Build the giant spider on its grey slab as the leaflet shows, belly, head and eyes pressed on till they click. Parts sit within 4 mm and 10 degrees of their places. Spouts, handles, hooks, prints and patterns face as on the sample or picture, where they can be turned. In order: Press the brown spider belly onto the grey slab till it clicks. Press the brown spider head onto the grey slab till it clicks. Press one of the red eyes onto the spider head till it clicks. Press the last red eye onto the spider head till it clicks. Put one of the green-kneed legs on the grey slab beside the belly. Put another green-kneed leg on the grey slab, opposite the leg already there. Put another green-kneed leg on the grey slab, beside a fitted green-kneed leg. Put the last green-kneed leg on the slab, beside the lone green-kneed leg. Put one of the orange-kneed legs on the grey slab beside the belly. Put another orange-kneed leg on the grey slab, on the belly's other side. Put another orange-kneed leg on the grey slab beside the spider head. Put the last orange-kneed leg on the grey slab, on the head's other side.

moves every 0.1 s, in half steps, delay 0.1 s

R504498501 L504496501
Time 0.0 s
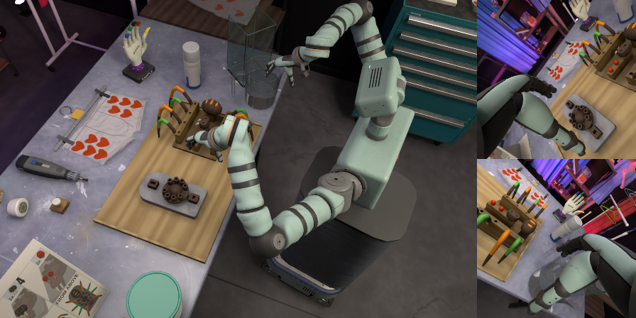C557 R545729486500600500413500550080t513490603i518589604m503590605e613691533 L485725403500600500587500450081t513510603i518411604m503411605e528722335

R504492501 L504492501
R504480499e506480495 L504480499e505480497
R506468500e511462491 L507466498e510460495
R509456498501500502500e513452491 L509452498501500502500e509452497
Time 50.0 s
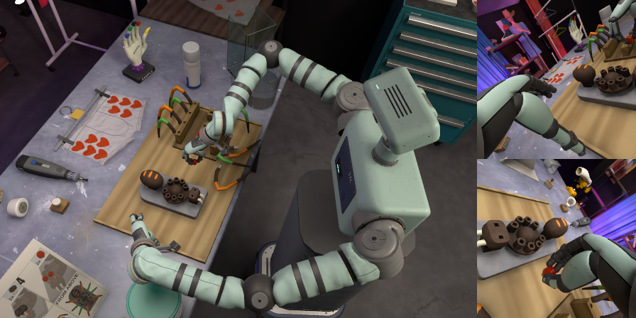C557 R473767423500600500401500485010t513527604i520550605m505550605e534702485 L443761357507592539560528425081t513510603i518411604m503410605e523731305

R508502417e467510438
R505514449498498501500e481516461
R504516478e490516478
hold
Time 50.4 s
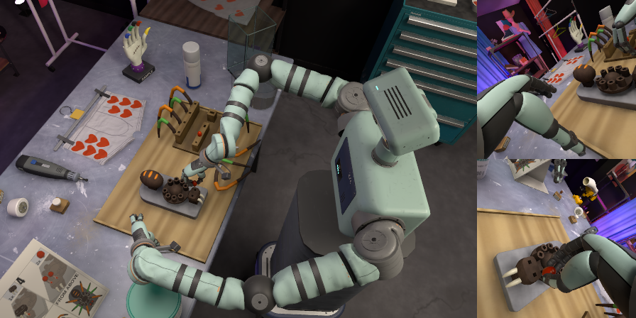C557 R474767402500600500401500484010t513527604i520549605m506550605e526704471 L443761356507592540560528425081t513510603i518411604m503410605e523731304

hold
hold
hold
hold
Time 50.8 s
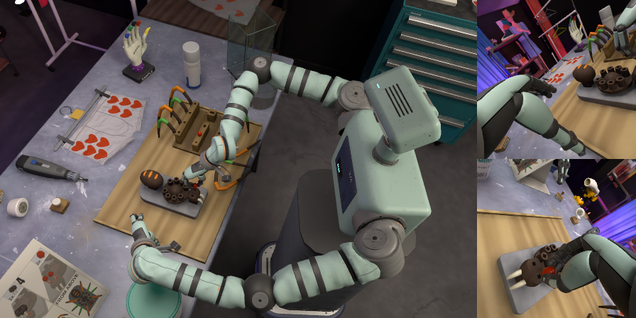C557 R474768400500600500401500484010t513527604i520549605m506550605e526704471 L443761357507592539560528425081t513510603i518411604m503410605e523731305

hold
R501498502
hold
hold
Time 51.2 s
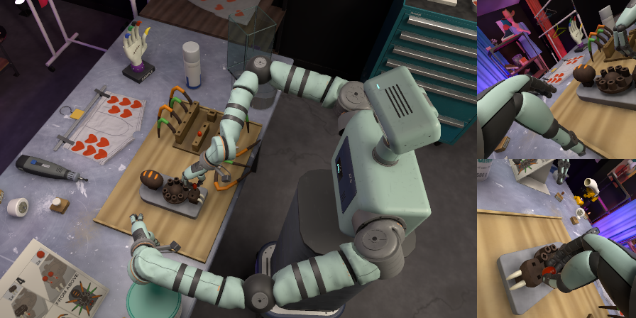C557 R474768400500600500401500484010t513527604i520549605m506550605e526704471 L443761357507592539560528425081t513510603i518411604m503410605e523730305

hold
R504500501
R504506501
R502512501
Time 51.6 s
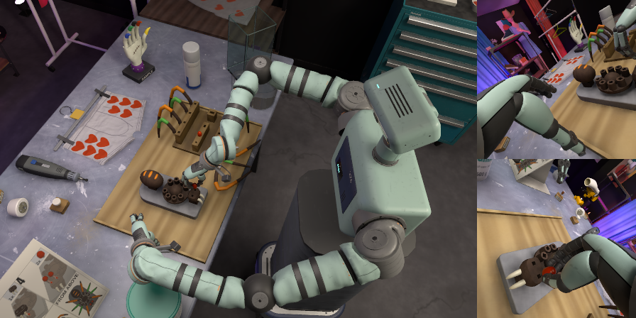C557 R474769400500600499401500484010t513527604i520549605m506550605e526704471 L443761357507592539560528425081t513510603i518411604m503410605e523730305

R502514501
R504508501
Rt499510497
R502498501
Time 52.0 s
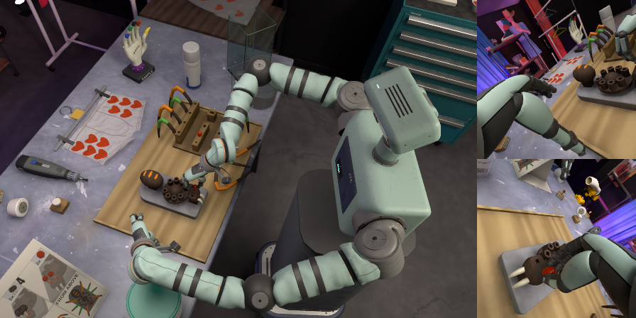C557 R474772400500600500401500484010t513527604i520549605m506550605e526706471 L443761357507592539560528425081t513510603i518411604m503410605e523730305

hold
Rt500513496i499495498m499493496
R502500501t502521492i498490497m499489494
R502502501t503526489i498488496m499487493
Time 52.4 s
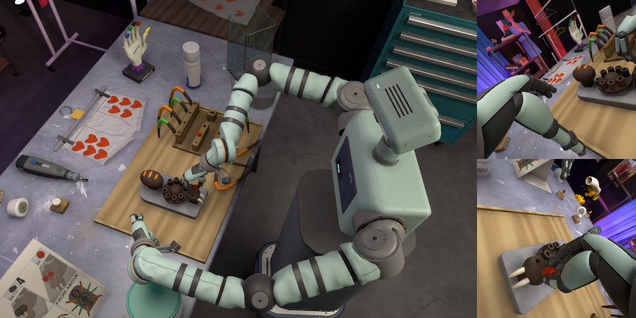C557 R474772400500600499401500484009t513527604i520549605m505549605e526706471 L443761357507592539560528425081t513510603i518411604m503410605e523730305

R502506501m499487493
R502508501i498488495m499486493
R502512501
R502518501
